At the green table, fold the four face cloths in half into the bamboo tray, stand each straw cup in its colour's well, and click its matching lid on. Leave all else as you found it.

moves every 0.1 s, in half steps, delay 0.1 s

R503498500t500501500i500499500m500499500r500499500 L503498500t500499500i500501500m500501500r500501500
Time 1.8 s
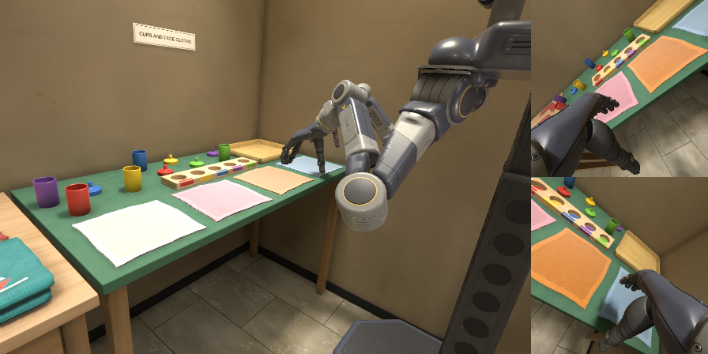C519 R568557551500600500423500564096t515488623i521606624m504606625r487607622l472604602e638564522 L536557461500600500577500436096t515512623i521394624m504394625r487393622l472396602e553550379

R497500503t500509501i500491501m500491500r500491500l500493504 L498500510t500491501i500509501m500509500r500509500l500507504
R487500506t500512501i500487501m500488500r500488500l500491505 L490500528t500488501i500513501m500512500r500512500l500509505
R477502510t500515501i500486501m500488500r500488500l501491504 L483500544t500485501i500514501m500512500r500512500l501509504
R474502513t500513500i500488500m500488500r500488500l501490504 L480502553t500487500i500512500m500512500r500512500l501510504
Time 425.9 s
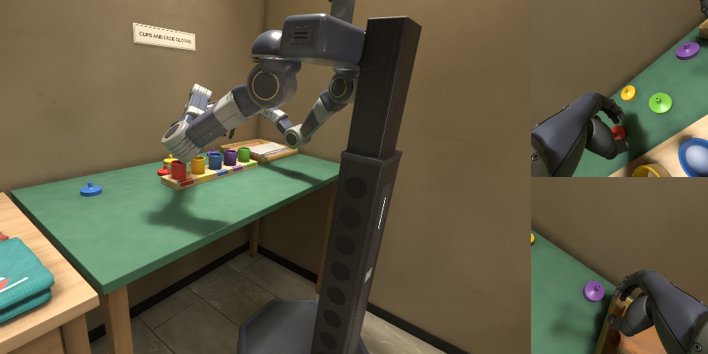C519 R456572618492599506424490564032t515523625i524570625m506570625r490540567l479540560e539553558 L423570543500600500575500434032t515477624i524430626m506429626r490460566l478461560e448544451

R457518506503500503500 L450518477
R463522506 L456524480
R468528507 L461530484500498503500
R474532507 L468538485
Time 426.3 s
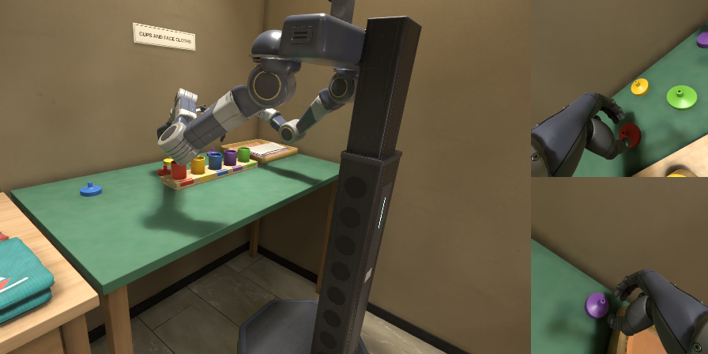C519 R447576619491599507424488564032t515523625i524570625m506570625r490540567l478539560e535549558 L413575539501600500576500435032t515477624i524430626m506429626r490460566l478461560e447545447

R483536505 L477544489500500500500
R491538502 L486542494
R497538500 L496538498
R501534499 L501536499e506506500
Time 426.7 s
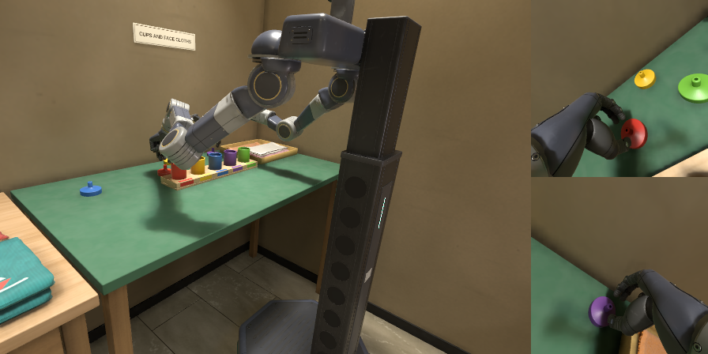C519 R442585621491599508424488563032t515523625i524570625m506570625r490540567l478539560e532547558 L407585537500600500577500436032t515477624i524430626m506429626r490460566l478461560e450548446

R503530497 L503530500
R503518497 L501518499
hold
hold
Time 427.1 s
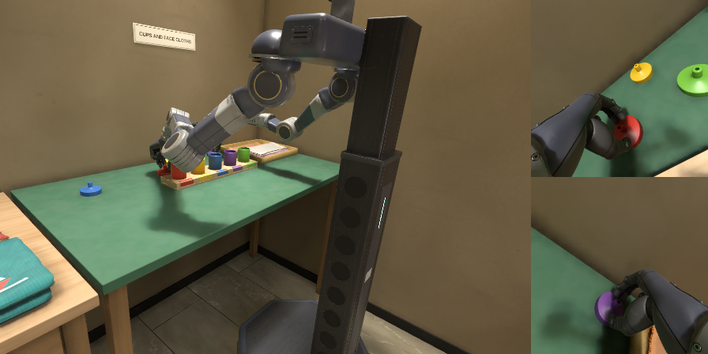C519 R442591620491599508424488563032t515523625i524570625m506570625r490540567l478539560e533548557 L407590537500600500577500436032t515477624i524430626m506429626r490460566l478461560e450549445

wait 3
L504498499
hold
L503498500
hold
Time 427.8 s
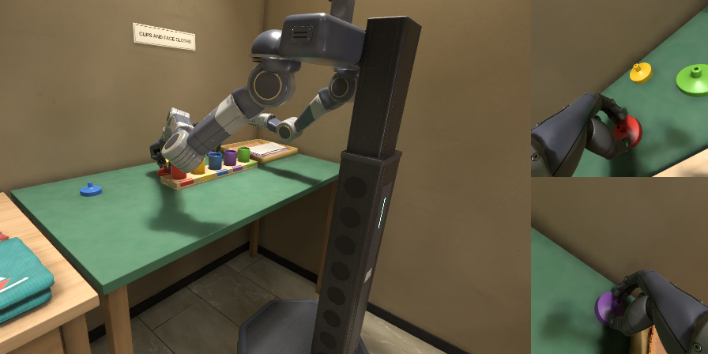C519 R442591620491599508424488564032t515523625i524570625m506570625r490540567l478539560e533548557 L407590537500600500577500436032t515477624i524430626m506429626r490460566l478461560e451549445

hold
R500498497
L501500499
hold
hold
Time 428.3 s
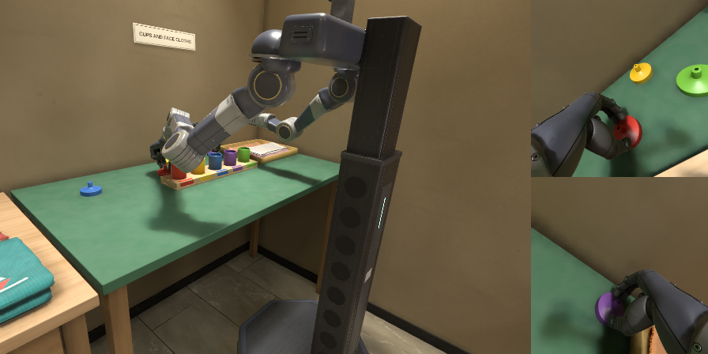C519 R442591620491599508424488563032t515523625i524570625m506570625r490540567l478539560e533548557 L407591537500600500577500436032t515477624i524430626m506429626r490460566l478461560e451549445

hold
Rt500507499i500496500m500496500 Lt500494500i500505500m500506500
hold
Rt500506500i500495500m500496500 Li500506500m500506500
Rt500503500i500496500m500496500 Lt500495500i500506500m500506500
Rt500503500i500495500m500496500 Lt500496500i500506500m500506500
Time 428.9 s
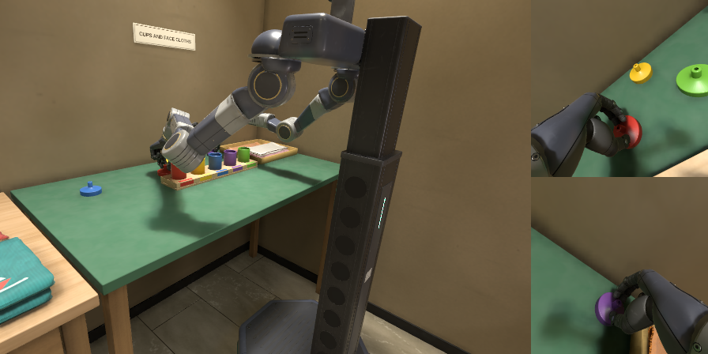C519 R442591620491599508424488563022t515530624i524566625m506566625r490540567l478539560e533548557 L407591537500600500577500436021t515471624i524435626m506435626r490460566l478461560e451549445

Rt500504500i500495500m500496500 Lt500496500i500506500m500506500
Rt500504500i500495500m500496500 Lt500495500i500506500m500506500
Rt500504500i500495500m500496500 Lt500495500i500506500m500506500
Rt500504500i500495500m500496500 Lt499500500i500506500m500501499
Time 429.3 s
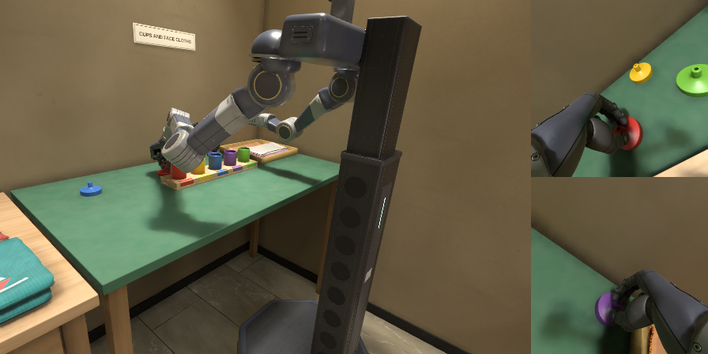C519 R442591620491599508424488563011t515534624i524559625m506561625r490540567l478539560e533548557 L407591537500600500577500436009t515467625i524443626m506442626r490460566l478461560e451549445

Rt500499500i500499500m500495500 Lt500496499i500502499m500504498
Rm500495500 Lt500489497i499503498m499507497r500500498l501500498
Rt500503499i500497499m500500499 Lt501482494i498505497m499509496r500500497
Rt501511497i499494498m500499498r500500498l500501499 Lt501481493i498506497m499510495r500500497l501500497
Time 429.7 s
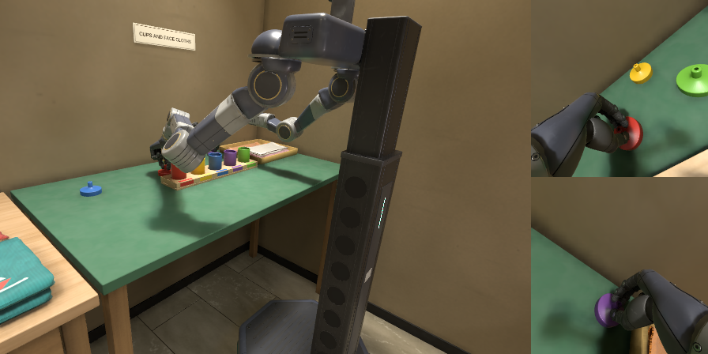C519 R442591620491599508424488563009t515533625i524558626m506556625r490540567l478539560e533548557 L407591537500600500577500436006t516466625i524447625m506443626r490460566l479461559e451549445

Rt501516495i499493498m500497498r500500497l501500497 Lt501485495i499505498r500500497l501500497
Rt501514496r500500497l501501497 Lt500489496i499503499m500508496r500500497
Rt501512496m499495498r500500497 Lr500500497l500500498
Ri498492498r500500497l501501498 Lr500500497l500500498
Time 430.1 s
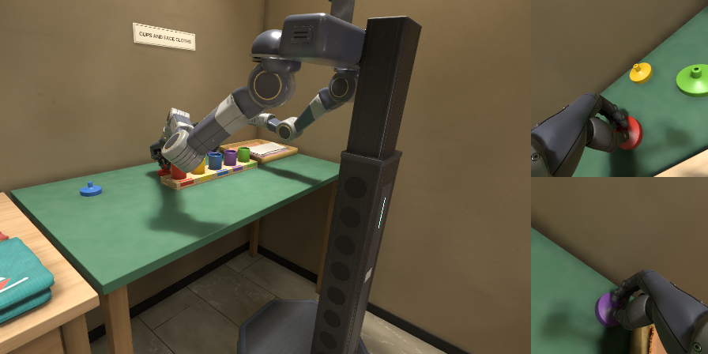C519 R442591620491599508424488564006t515537624i525557626m507557625r490540563l479539557e533548557 L407591537500600500577500436004t516464624i523447625m506443626r490460562l479461556e451549445

Rr500500497l500500498 Ll500500498
Lr500499497l500499498
R503492497t502512496i498493497r500500497l500500498 L503492497
R503478495 L503478497
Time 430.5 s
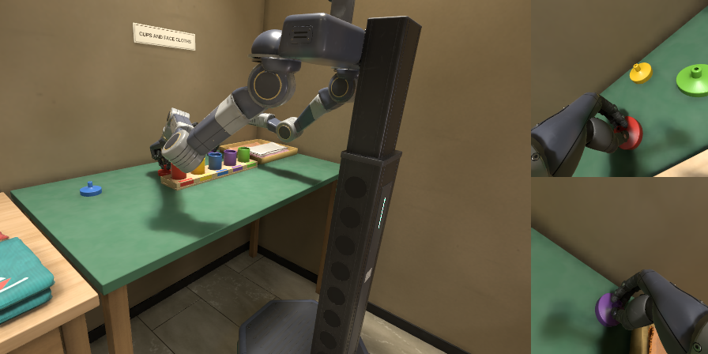C519 R442590620491599508424488563005t514537624i524557626m506557625r490540560l479540554e533548557 L407590537500600500577500436004t516465624i523447625m506443626r490459558l479460553e451549445

R503466495r500501497l500501498 L501464499t499488496r499499499l500499499
R506462492 L503460497
R509460489 L504460496
R511460485i498492497r499501499l500501499 L506460495r500499499l500499499
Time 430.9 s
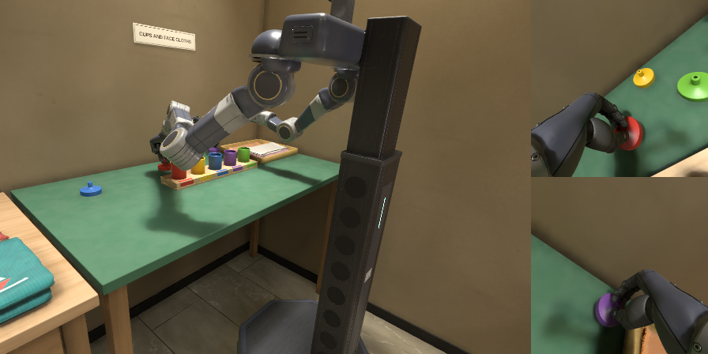C519 R443583619491599508424488564005t514537624i524557626m506557625r490541557l478541552e533549557 L407582537500600500577500436004t516464624i523447625m506443626r490459557l478459552e449547445

R513458475 L507458493
R518458466 L509456489e488484495
R521458457r500501499 L511458485
R524460449t503514496i498491497m500495498 L514460482
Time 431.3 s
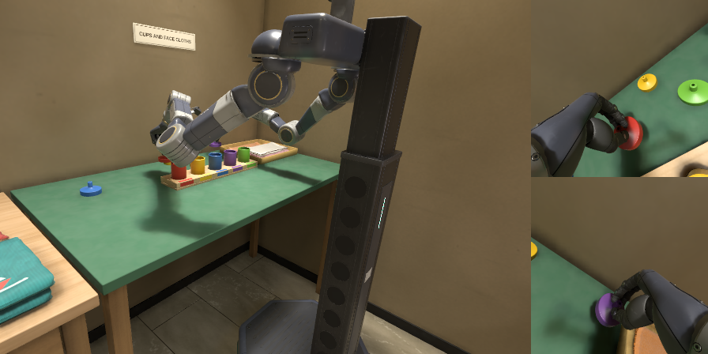C519 R446574612490599508424487564005t514537624i524557626m506557625r490542556l478542551e536552555 L409573535500600500577500436004t516464624i523447625m506443626r490458556l478458551e447544444

R526464445t503516494i498490496m500494497r500501499 L515464481
R527472444 L517472480
R527478444i498489496 L517478480t498489496i500503499m500509496r500499499
R527482444 L518484478
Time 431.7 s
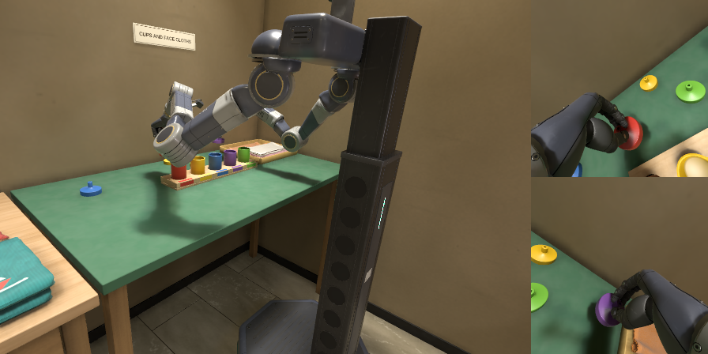C519 R452567600490599508424487564005t515537624i524557626m506556624r490543556l478542551e539558550 L412567531500600500577500436004t516465624i523447625m506443626r490458556l478458551e446544442

R529484442 L520486477
R530486441 L521488476
R530488441 L521488476
R530490441 L521490476e502504482
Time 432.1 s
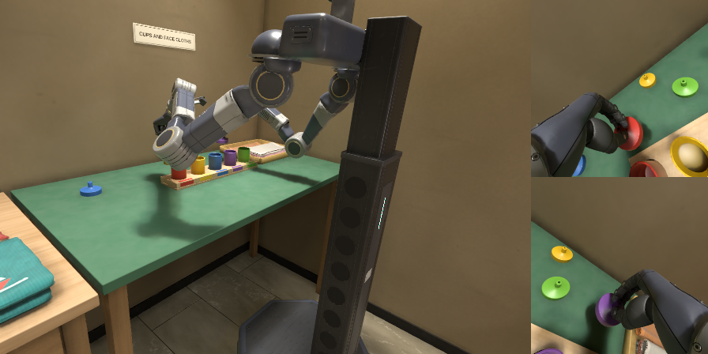C519 R457565588490599508424487563005t515537624i524557626m506556624r490543556l478542551e542561546 L416565526500600500577500436004t515465624i523448624m507443626r490457556l478458551e447546439

R529492442 L523492474e501504480
R529494445 L523494474
R528496451 L521496473
R524498455 L521498473
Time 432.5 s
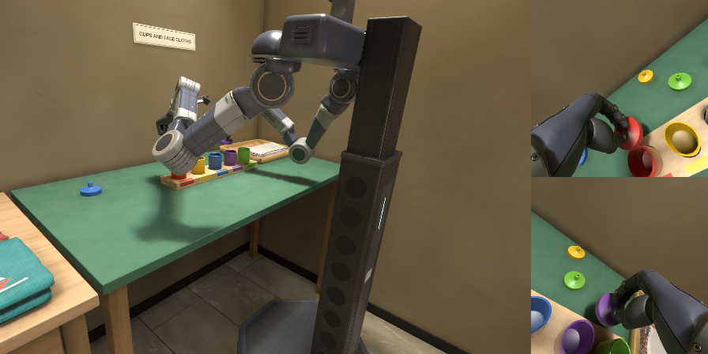C519 R463563576490599508424487564005t515537624i524557626m506556624r490543556l478542551e546566541 L420563521500600500577500436004t515465624i523448624m507443626r490457556l478458551e448547435

R522504459 L521504473
R521510463 L523510474
R519512467 L523512474
R517514471 L521512476
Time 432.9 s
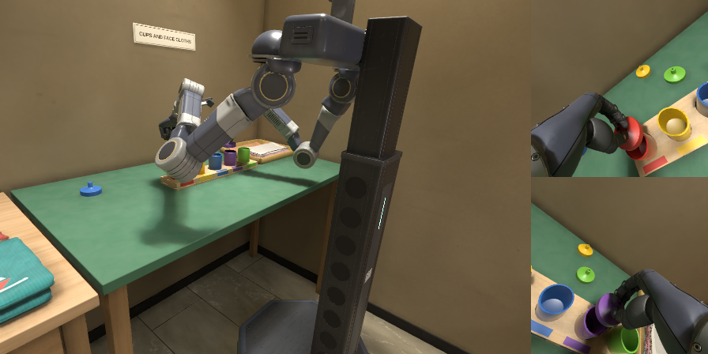C519 R468565567490599508424488564005t515537624i524557626m506556624r490543556l478542551e549569537 L425565515500600500577500436004t515465624i523448624m507443626r490457556l478458551e451551430

R514512480 L517510483
hold
L501500499
hold
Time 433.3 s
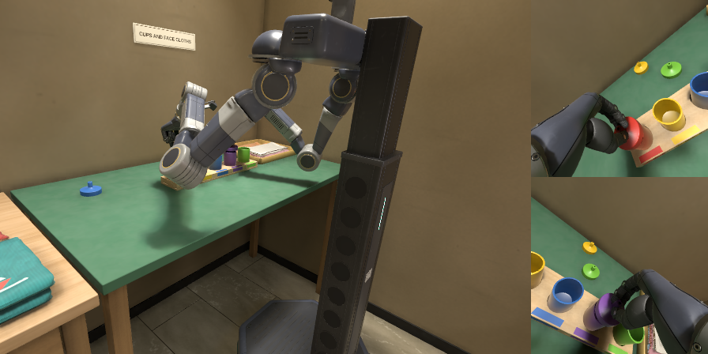C519 R470566564491599508424488563005t515537624i524557626m506556624r490543556l478542551e552571534 L427566512500600500577500436004t515465624i523448624m507443626r490457556l478458551e455554427

Lt500488497i500501500
R503500500
R501504499499500501500t503515495i497488495m500495498 L504502499501500504500
R501506499 L504506499502500506500
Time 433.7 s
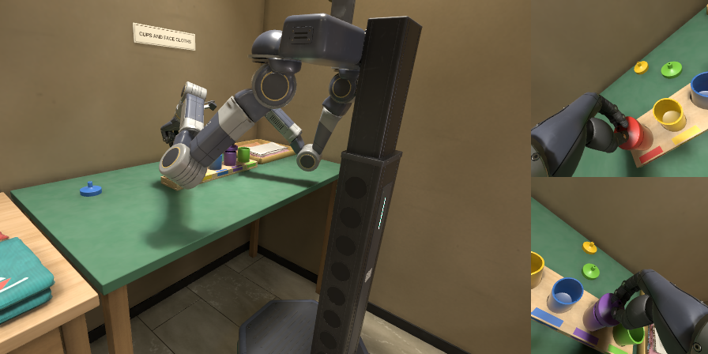C519 R470567564490599507424488563005t515537624i524557626m506556624r490543556l478542551e553571534 L427567512499600500577501436004t515465625i524447625m507443626r490457556l478458551e455554427

R501508501499500501500t502513496i498489496m500496499 L504508499502500506500
R501510501t502511497i498491497m500497499 L503508497
R503510500 L504510499
R503510500 L503510500e502500496
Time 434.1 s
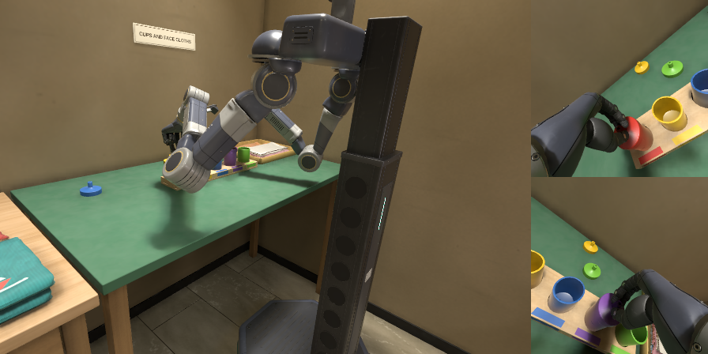C519 R470569564490599507424488564006t514536624i523557626m506557625r490543556l478542551e554571533 L427569512496600501577504436004t515464625i524447625m507442626r490457556l478458551e458556426

R501510499t503512496i498490496 L500510500
R501512499t503513496m500495498 L500510500i499502499m499511495
R501512499t503514495i498488495m500493497 L501508499
R501508499t503515495 L503504500
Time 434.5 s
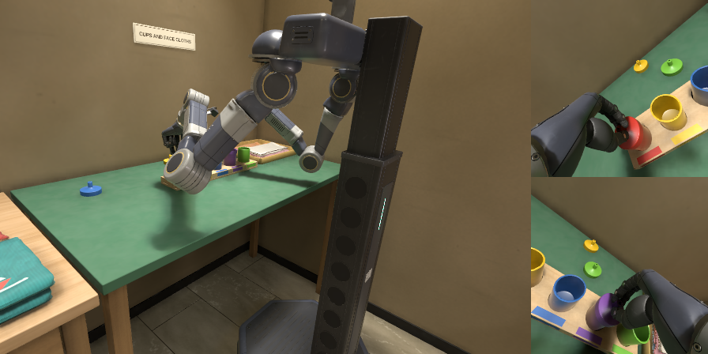C519 R469571564490599507424488564005t515537624i524556626m506557625r490543556l478542551e555572533 L427571512496600501577504436004t516464625i524447625m507442627r490457556l478458551e458557425

Rt502511497i498491497m500497499
hold
L501500499
Ri498491496
R503502500 L501502499
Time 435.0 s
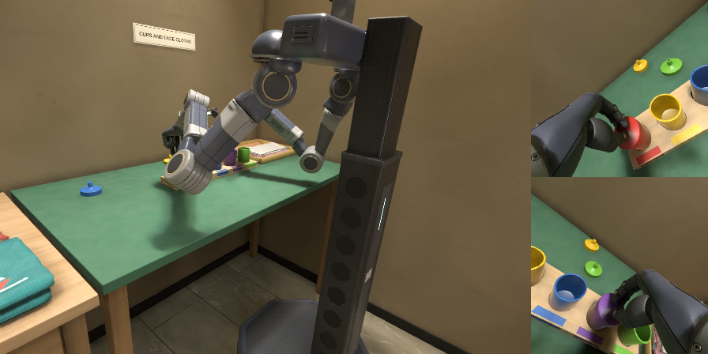C519 R470571564490599507424488564006t515536625i524556626m506557625r490543556l478542551e555572532 L427571512496600501577504436004t515464625i524447625m507442626r490457556l478458551e458557425

R503506500 L501506499
R503510500t503512496 L501508499t500488496m498511495
R501512499t503514495i498489496m500496498 L501512499t500486495i499503499m498512494
R500514500t503515495m500495498 L500514500t500485494i499504498
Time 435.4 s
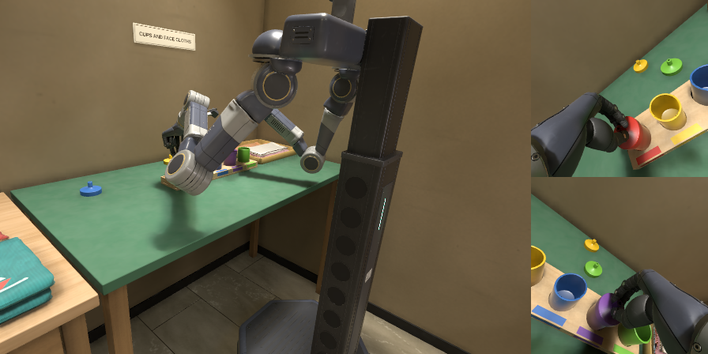C519 R470572564489599507424487563005t515537624i524557625m506557625r490543556l478542551e556572532 L427572512496600502576504436004t515464624i523447625m506443626r490457556l478458551e459557425

Ri497488495m500494497 Lt500484494
hold
hold
R503516500 L499514499
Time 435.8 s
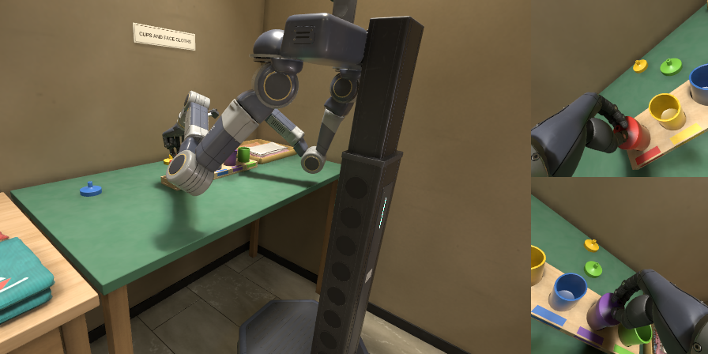C519 R470572564489599507424487563004t515537624i524556625m506556624r490543556l478542551e556572532 L427572512496600502576504436003t515464624i523449624m505443626r490457556l478458551e459557425

R503518500 L499518499
R500522500499500499500 L499520499
R500524500 L499520499
Rt502516494i498491497m500494497 L499520499
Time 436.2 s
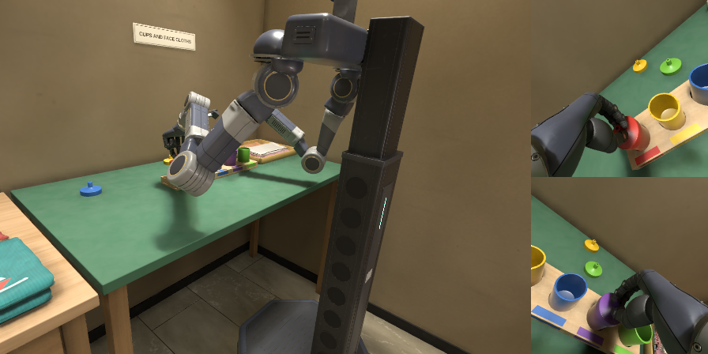C519 R470572564488599507424486563004t515537624i524556625m506556624r490543556l478542551e557572532 L428572512495600502576505436002t515463624i523449624m505443625r490457556l478458551e460558424

R500524500 Lt502484495i499505499m501511496
hold
hold
R500524500 L499522501
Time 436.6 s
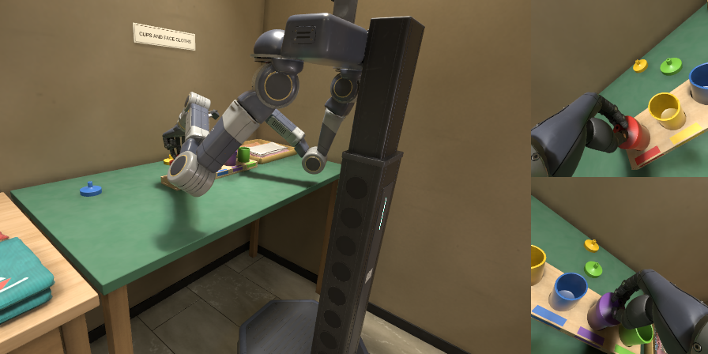C519 R470573564488599507424486563004t515538624i524557625m506557624r490543556l478542551e557572532 L427572512495600502576505436002t516463624i524449625m507442626r490457556l478458551e460558424

R500528500 L499526501
R500530500 L500528500
R499532501 L500530500
R499532501
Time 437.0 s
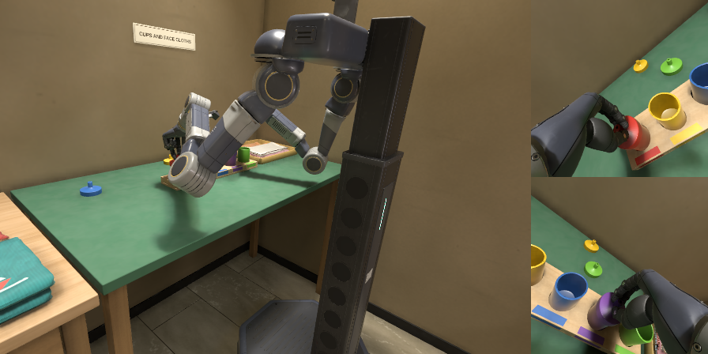C519 R470573564487599508424485563004t515538623i524557626m506558624r490543556l478542551e557572531 L427573512494600503576506436002t516463624i524449624m507443626r490457556l478458551e460558424

hold
hold
R499526501 L499524501
R499522501 L499520501
R499514501 L500512500
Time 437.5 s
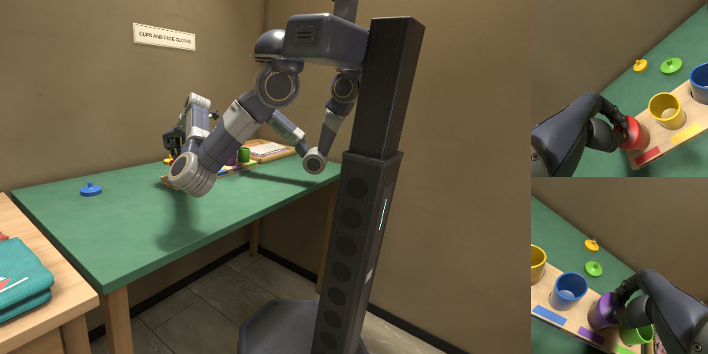C519 R470573564488599507424486563004t515538623i524557626m506558624r490543556l478542551e557572531 L427573512495600502576505436002t516463624i524450624m507443626r490457556l478458551e460558424

R499508501 L500506500
R499500501 L500498500
R500492500 L500490500
R503486500 L500484500
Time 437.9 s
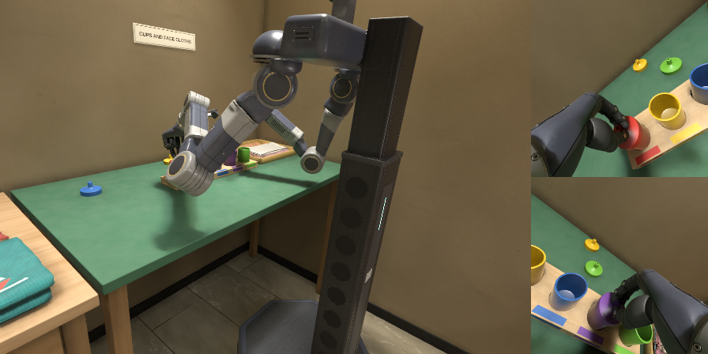C519 R469572564490599506424488564005t515538624i525557626m506558624r490543556l478542551e556572532 L427572512496600501577503436003t516463624i524449625m507442626r490457556l478458551e459557425

R504480499 L503480497t500489496i499502498m499509496
R504480499 L506482498
R501486499 L504486499
R501492499 Le492490500
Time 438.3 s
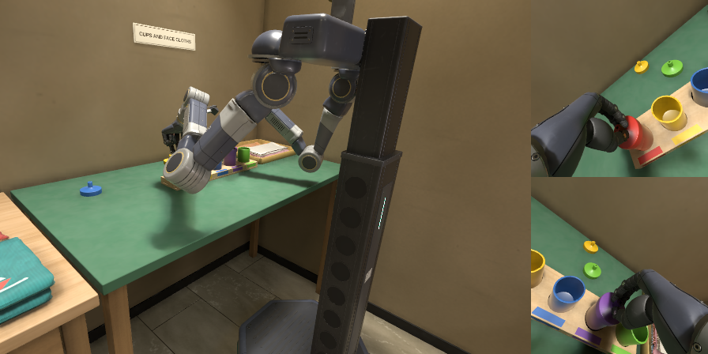C519 R470568564489599507424488563005t515538624i524557626m506558624r490543556l478542551e554571533 L427568512496600501577504436003t517463624i524448624m506442626r490457556l478458551e457556426

L500496500
hold
R503500500
hold
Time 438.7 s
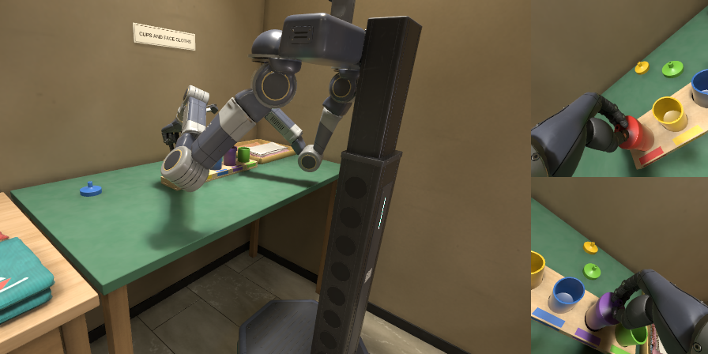C519 R470568564489599507424488563005t515538624i524557626m506558624r490543556l478542551e554571533 L427568512496600501577504436003t517463624i524448624m506442626r490457556l478458551e456555425

L503500500
L503502500
hold
L503500500
L503500500
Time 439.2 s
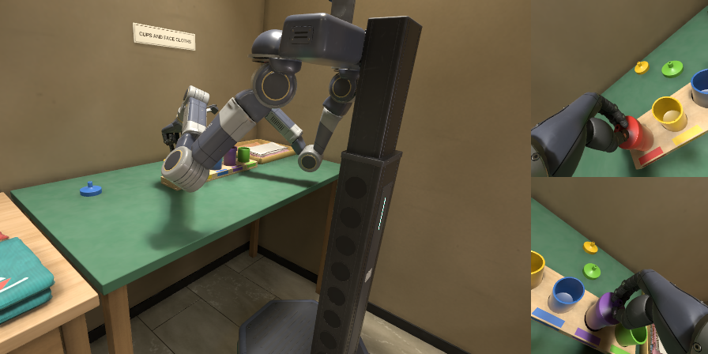C519 R470568564489599507424488564005t515538624i524557626m506558624r490543556l478542551e554571533 L427568512496600501577504436003t517463624i524448624m506442626r490457556l478458551e457555425

Lt499490496
hold
hold
R503500500499500499500 L504498499501500504500
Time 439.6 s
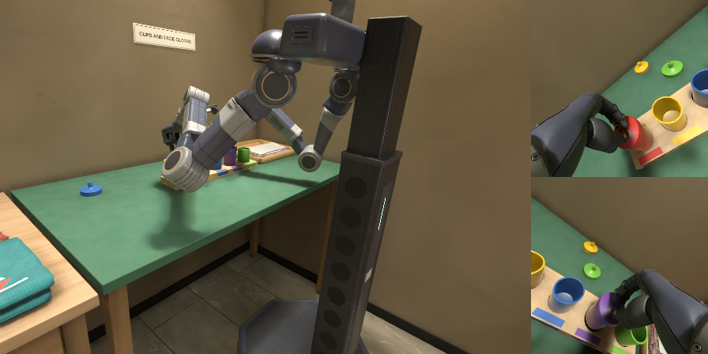C519 R470568564489599507424488564005t515538624i524557626m506558624r490543556l478542551e554571533 L427569512496600501577504436003t517463624i524448624m506442626r490457556l478458551e457555425

R504498499 L504496499501500507500
L504496499500500506500
hold
hold
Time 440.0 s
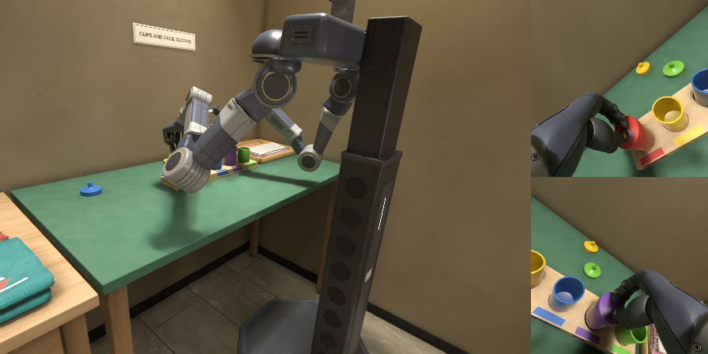C519 R470568564490599506424489564005t515538624i524557626m506558624r490543556l478542551e553571534 L427568512492600501576507436003t517463624i524448624m506442626r490457556l478458551e457556425

R501504499
R503510500 L501500499500500503500
R503514500 L501500499498500504500
R503514500 L503498500498500504500
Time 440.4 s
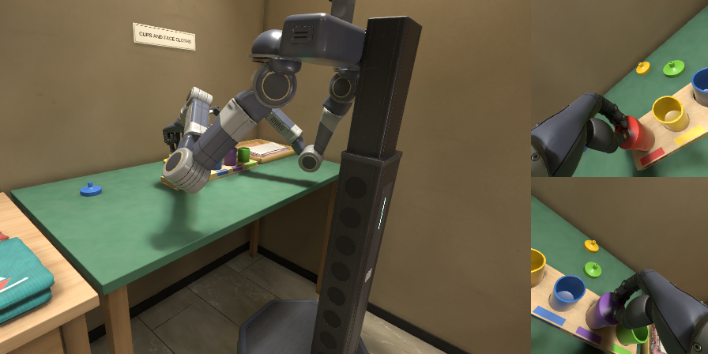C519 R470570564490599506424489564005t515538624i524557626m506558624r490543556l478542551e555571533 L427568512491600501576507436003t517463624i524448624m506442626r490457556l478458551e457556425

R501512499 Lt498490497i499502499m500510495
R501510499 L503498500499498501500
R501506499 L501498499
R503502500
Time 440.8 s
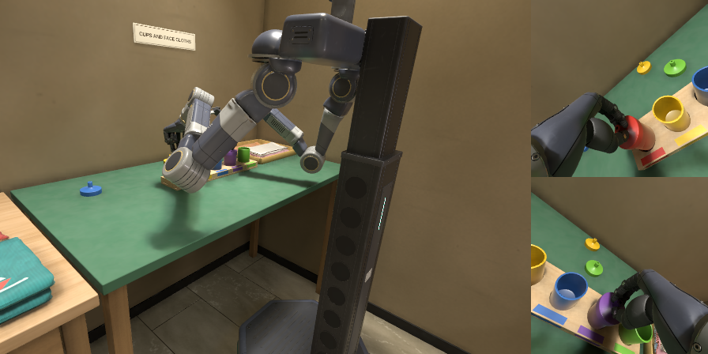C519 R470572564490599506424489564005t515538624i524557626m506558624r490543556l478542551e556572532 L427568512490599500577508436003t516464624i523448624m507443626r490457556l478458551e457556425

hold
hold
hold
L503498500
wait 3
L500496497
L498496494
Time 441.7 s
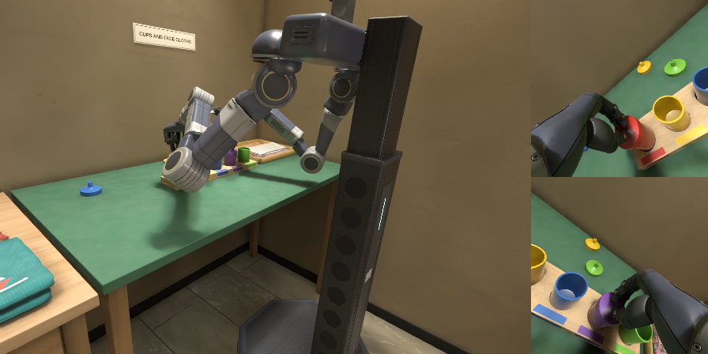C519 R470572564490599506424488564005t515538624i524557626m506558624r490543556l478542551e556572532 L427568512490599500577508436003t516464624i523448624m507443626r490457556l478458551e457556426

hold
hold
hold
hold
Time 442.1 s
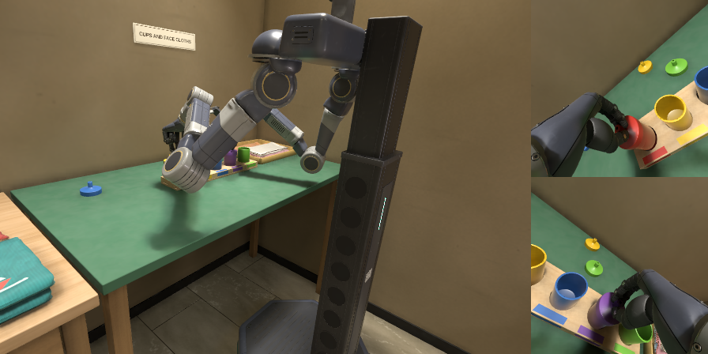C519 R470572564490599506424488564005t515538624i524557626m506558624r490543556l478542551e556572532 L427568511490599500577508436003t516464624i523448624m507443626r490457556l478458551e457555425

L504504499i499501500
L504508499
L503508500
L503510500
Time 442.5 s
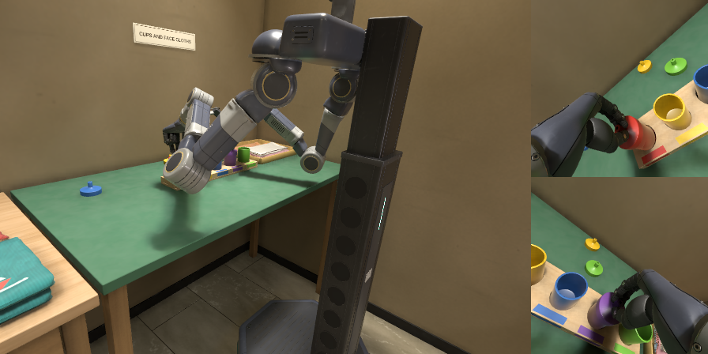C519 R470572564490599506424488564005t515538624i524557626m506558624r490543556l478542551e556572532 L427569511490599500577508436004t516464624i523448624m507442626r490457556l478458551e458556425

L504512502
L504512502
L501510501
L501508501
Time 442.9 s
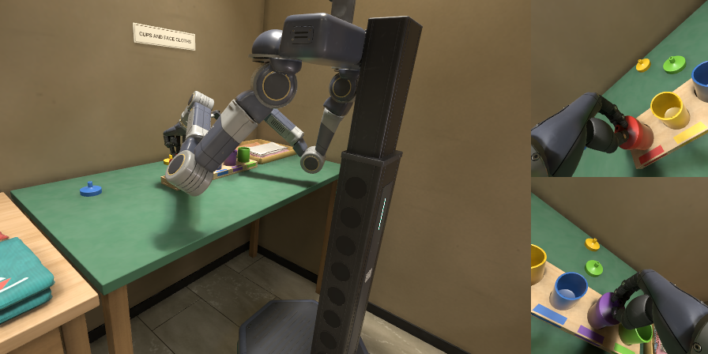C519 R470572564490599506424488564005t515538624i524557626m506558624r490543556l478542551e556572532 L427572511490599500577508436004t516464624i523448624m507442626r490457556l478458551e460558424

hold
Lt499488497m499511495
L501502499t499486495i500502499m499512494
Lt499485495i499503499
Rt502512496i498493498m499494498 Lt499488496m499510495
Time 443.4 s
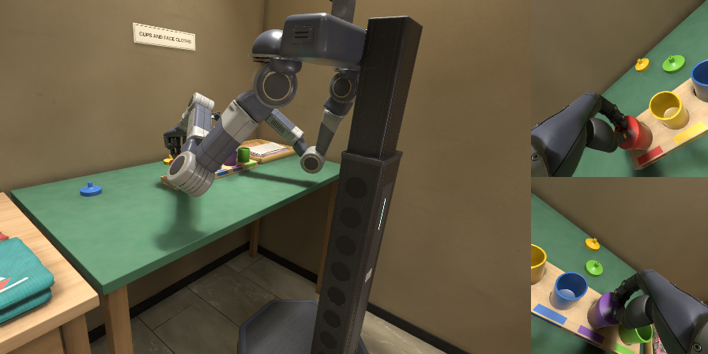C519 R470572564490599506424488564005t515538624i524557626m506558624r490543556l478542551e556572532 L427572512490599500577508436003t516463624i523448624m507442626r490457556l478458551e460558424

Rt501504499i499498499m500498499 Lt500496499i499501500m499504499
Rt500499500i500501500m500501500 Lt500501500i500499500m500499500
Rt500498500i500502500m501502500 Lt500503500i500498500m500498500
Rt500497500i500503500m500503500 Lt500504500i500496500m500497500
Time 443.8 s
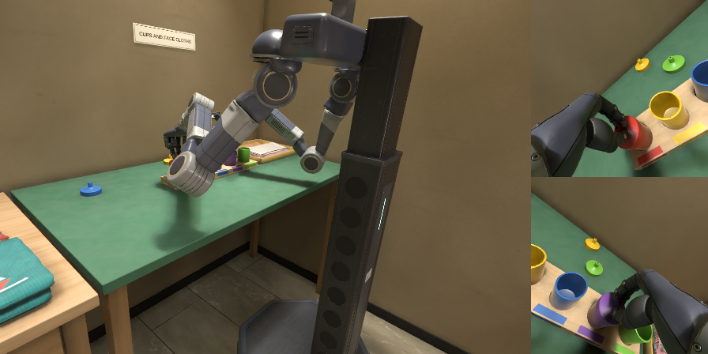C519 R470572564490599506424488564008t515536624i525559626m506559624r490543556l478542551e556572532 L427572512490599500577508436007t516465624i523447624m507440626r490457556l478458551e460558424

Rt500496500i500504500m500505500 Lt500504500i500495500m500497499
Rt500487500i500512499m500512500r500500503l501498502 Lt499513500i500484500m500489499r500502504l500502504
Rt500485500i499510499m500509500r500499504l500499503 Lt499515500i500486501r500501504l500501503
Rt500485501i499506500m500505501r500498507l500498506 Lt498515500m500494500r500502507l501502506
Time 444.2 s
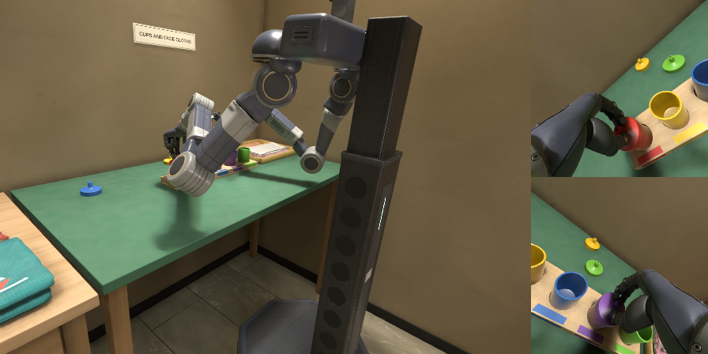C519 R470572564490599506424489564027t515527623i524569625m506569624r490542558l478540553e556572532 L427573511490599500577508436028t516475624i523433625m507431625r490459559l478460554e460558424

Rt500489501m500501501r500499504 Lt499510500l501501504
Rr500500503l500500503 Li501498500r500500504l500500503
Rr500500502l501500502 Lt499504500r500500502l500500502
Rm500502500r500500502 Lt500498500i501500500m499501499r500500503
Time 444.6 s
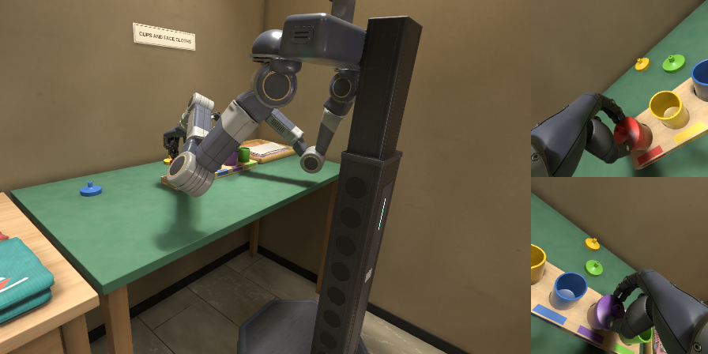C519 R470572564490599506424489564037t515519624i524571626m506569625r490541563l478540558e556572532 L427573511490599500577507436038t515483624i524430625m507429626r490459564l478461558e460558424

Rt500503500i500498500m500499500r500499502 Lt501490500i499503500m499504499r500500501
Rt501510499i500496499m500497499r500499500l500500499 Lt501483498i499507499m499507498r500500497l501499498
Rt501516497i499493498m500494498r500500497l500500497 Lt501483497i499508498m500507498r500500497
Rt500502500i500502500m500502500r500500501l500500501 Lt500502501i500496501m500496501r500500502l500500501
